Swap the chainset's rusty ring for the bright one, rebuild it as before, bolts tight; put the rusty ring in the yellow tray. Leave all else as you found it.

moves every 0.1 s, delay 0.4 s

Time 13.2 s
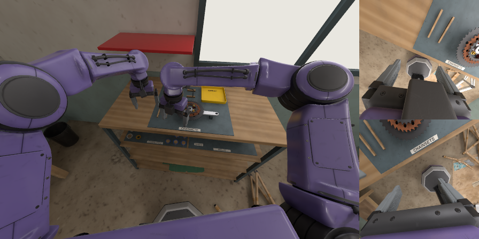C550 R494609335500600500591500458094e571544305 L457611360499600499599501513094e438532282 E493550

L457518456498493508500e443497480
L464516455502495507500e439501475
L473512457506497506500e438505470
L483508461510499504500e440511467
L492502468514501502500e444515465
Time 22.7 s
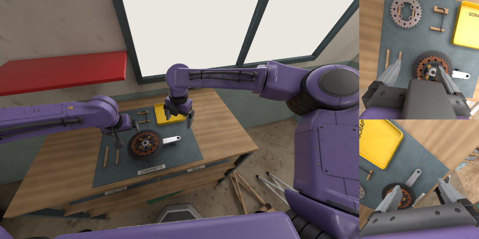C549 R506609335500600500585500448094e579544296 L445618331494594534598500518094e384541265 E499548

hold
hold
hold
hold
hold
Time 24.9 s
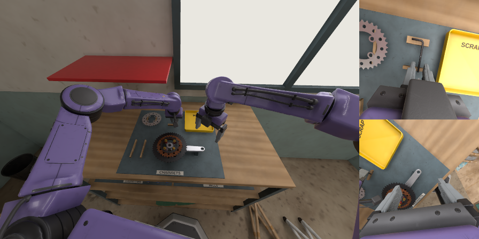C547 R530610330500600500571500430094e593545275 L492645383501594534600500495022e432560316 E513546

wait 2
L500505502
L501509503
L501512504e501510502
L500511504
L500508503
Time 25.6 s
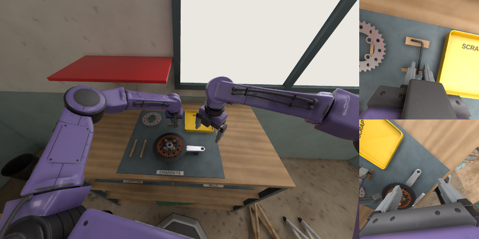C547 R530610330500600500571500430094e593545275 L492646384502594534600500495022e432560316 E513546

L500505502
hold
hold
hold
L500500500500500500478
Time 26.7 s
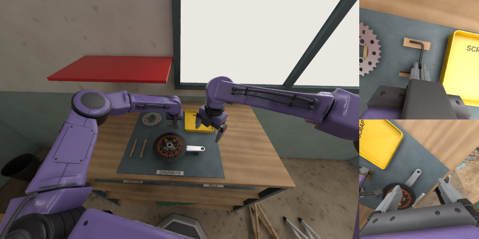C547 R530610330500600500571500430094e593545275 L492651385502594534600500495004e433564317 E513546

L500488499500500499500
L501483495498502495500
L502481487496504489500
L504477476494506482500
L504474465493508477500e444501485
L505473455493509475500e440505481
L504473450493509476500e441509477
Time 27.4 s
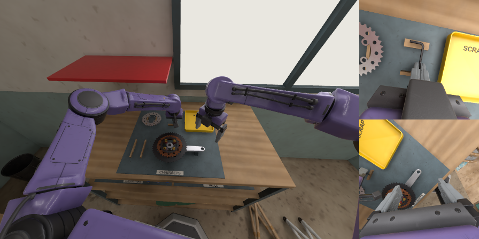C547 R530610330500600500571500430094e593545275 L492647384505594533600497494004e429561316 E513546

L504475448493508477500e446512475
R498500501501499502460 L504477447494508477500e449515472
R483502507505493510460 L504478447495507478500e454517471
R465505513510486520460 L503478446495507478500e457520469
R452506517515481526470 L503477446495507478500
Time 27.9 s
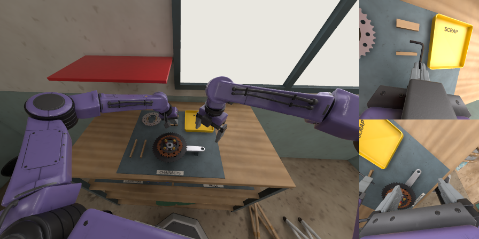C547 R530610330500600500571500430094e593545275 L494636367540589521591463484004e405563308 E513546

R447506519518480529500 L503477447495507477500
R448505519520480528500 L503477450496507477500
R452505518520482526500e510544508 L502479456496506479500
R463509514515488518500 L501486471497504486500
R475514510
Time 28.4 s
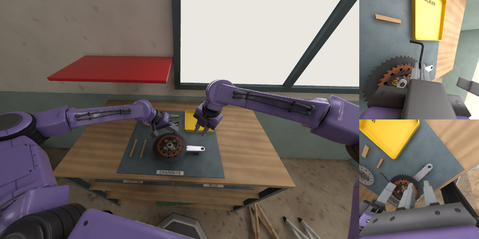C547 R518612334476597510579525444024e597555278 L496625344569571510572433479004e386571294 E513546

R484517507
R488516505 L500500500500501499500
R492512503
R495507501
hold
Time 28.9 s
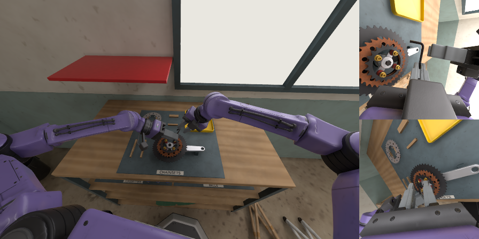C547 R501616341448582522576557468024e598568281 L496619330584554502553418478004e379576286 E513546

R500501500500500500476
hold
hold
hold
hold
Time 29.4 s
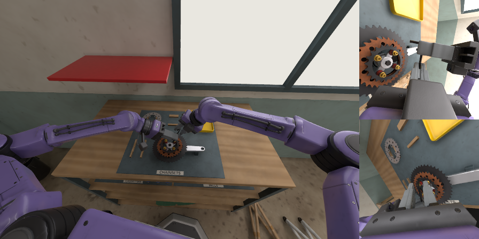C547 R498620342447582522576557469024e596569283 L496619330584554502553418478004e379576286 E513546

hold
L500500499500500500518
hold
hold
hold
L496497500
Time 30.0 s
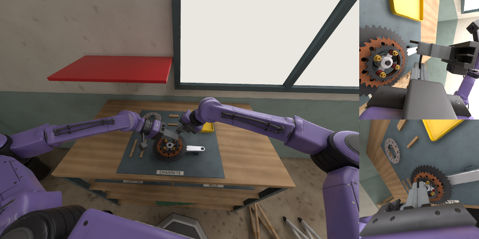C547 R498620342447582522576557468004e596569283 L496619330584554502553418478021e379576286 E513546

L489492500
R500500498493510501500 L482490500508505503500
R499501495481527502500e492485501 L478492500521514507500
R498502493472543503500e486476502 L475496500533525511500
R498503492467552503500e481471502 L473499501540532514500
R498503491468555503500e480468500 L471501502542536515500
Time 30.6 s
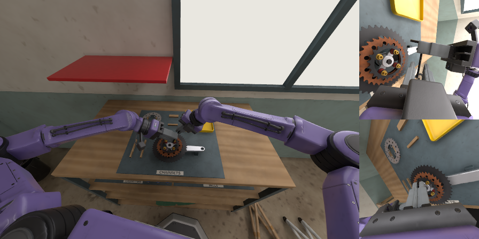C547 R498620342447582522575557465004e596568283 L493617330584554502553419475022e377577282 E513546

R498503490469557503500e477467499 L469503502542538516500
R497503490470558502500e474467498 L466504502540541516500
R497502490471558501500e471467496 L464505503538543515500
R497502490473559500500e469469495 L463506503536545515500
R498503490476560499500e468470493 L462507504535546515500
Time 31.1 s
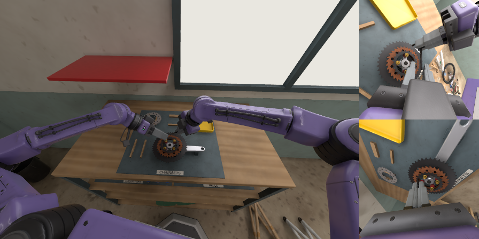C547 R497622338459589518520528406004e588556283 L481616330572569501538462416022e375577278 E513546

R498503490478561499500 L461507503533547516500
R498503490479561498500 L460507503530549516500
R498502491481562498500 L459507503527550515500
R498503491483562497500e461479489 L458507504525552515500
R498504492485562496500e461483488 L458508504523553515500
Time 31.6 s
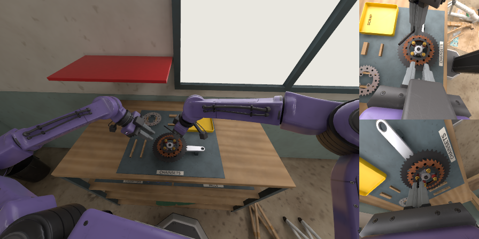C547 R496623334473595512435491425004e574542280 L464619331554584501474518405022e373578273 E513546

R498505492486563496500e460487488 L458507504521554515500
R499505492488563495500e458489486 L459507504518554515500
R500505493490564494500e465495490 L459506504515555515500
R500507494492560493500e479503499 L459507503513556515500
R500509496494554493500e492510507 L460507504511557515500
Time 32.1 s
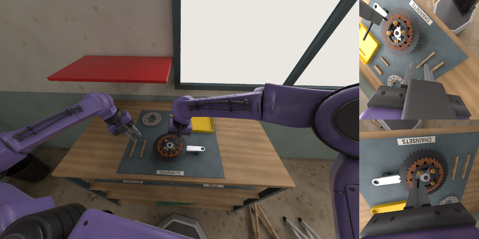C547 R495625330485599507401485504004e561534276 L447622333536593500416533457022e372579271 E513546

R501508498496540495500e499511509 L462507504508557515500
R501504499499523497500e501507506 L464506503505558515500
Re501503502 L471504502503547513500
L483502501501528508500
hold
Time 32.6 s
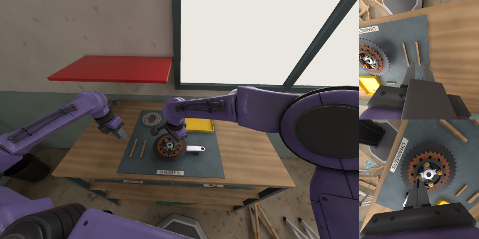C547 R495628328499600500448499585004e548534275 L427625335512599500415510551022e371580268 E513546

L499500500
hold
hold
R500500500
hold
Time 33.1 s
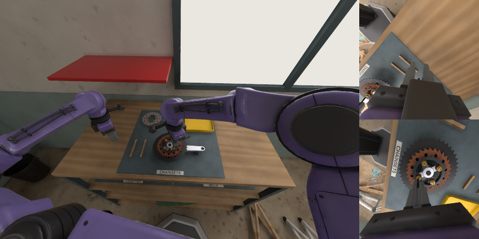C547 R495628328500600500455500589004e548534275 L419626336500600500443500582022e371580268 E513546

hold
R501501501
R500502501
R501503501
R501503500
R501503500
R501503500
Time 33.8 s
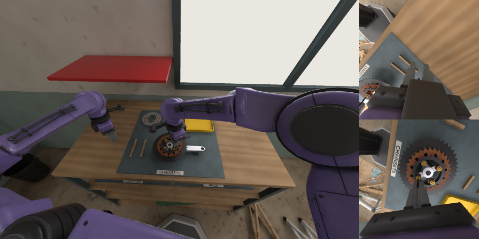C547 R495628328500600500454500589004e548534275 L419626335500600500443500582022e371580268 E513546

R501504500
R500505500500499500500e504505505
R500505500500495500500e508507508
R499503501500489500500e510508509
R499503502499476500500
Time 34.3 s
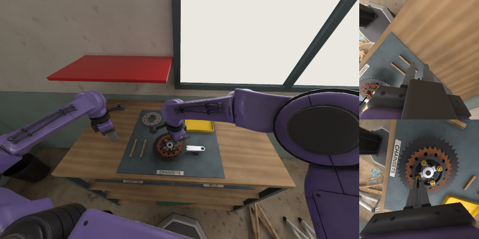C547 R495630328500600500454500589004e548535276 L419626335500600500443500582022e371580268 E513546

R497503503499462500500
R496503504500447500500
R494503503500438500500e515522515
R493503502500433500500e516525516
R493503501499431500500e515526515
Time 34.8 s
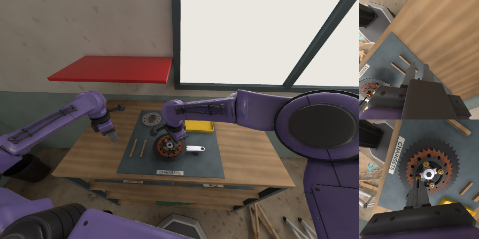C547 R494631329500600500434500575004e552539280 L419626336500600500443500582022e371580268 E513546

R493503500499430501500e513525513
R493503498499430501500
R494503496500430501500
R494503495500431500500
R495503494500431500500e509521508
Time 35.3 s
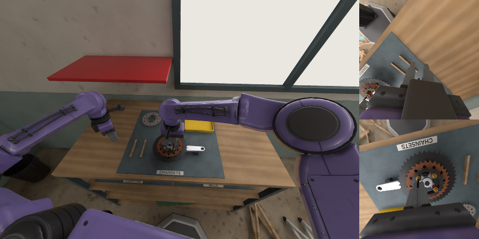C547 R492630330500600500401500484004e558548286 L419626335500600500443500582022e371580268 E513546

R497503493500431500500e510524509
R498503493499430500500e512526508
R500503492499430500500e511525507
R501503493499430500500e512524505
R503503493500431501500e513525505
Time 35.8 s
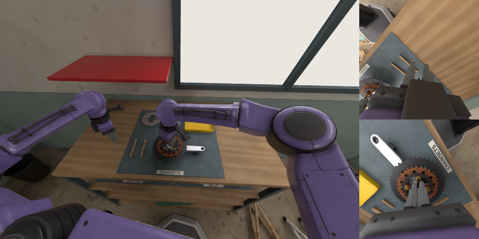C547 R489630328500600501466501406004e561557289 L419626336500600500443500582022e371580268 E513546

R504503494499431500500e512527504
R505503495499431500500e512527503
R506503496499430500500e512528502
R507503497499430500500e511526501
R508503499500430500500e509527501
